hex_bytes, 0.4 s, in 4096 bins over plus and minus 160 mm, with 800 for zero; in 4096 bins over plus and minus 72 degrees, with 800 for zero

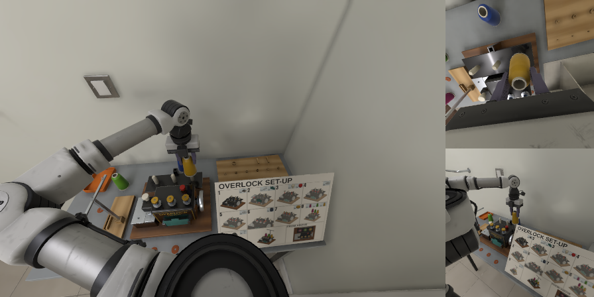R -140 483 393, 0 100 0, 100 0 10, 42. Base. Camera 715, 0 72 69, 100 0 0

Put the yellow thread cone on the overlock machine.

7E880B9BA800800800B5D800800800
